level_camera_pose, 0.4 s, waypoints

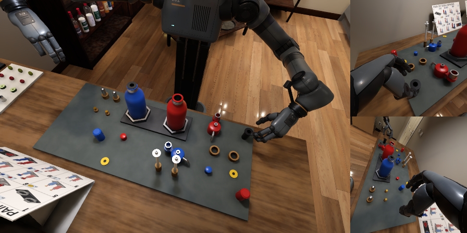R -399 397 514, 0 100 0, 68 0 -73, 54, tips 17 11 124, 27 82 125, 6 82 125, -13 41 66. L 353 596 346, -43 87 23, 46 0 89, 50, tips 16 -14 124, 27 -80 125, 6 -80 125, -13 -40 67. Base. Camera 704, 3 83 55, 100 -4 0
R400599378500600500568500427054t500500500i500500500m500500500r500500500 L588649337457587523546500589050t500500500i500500500m500500500r500500500 B500500500

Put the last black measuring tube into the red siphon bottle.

R400599378500600500568500427055i500501500 L585649338494600503551500586049t500501500r500500499
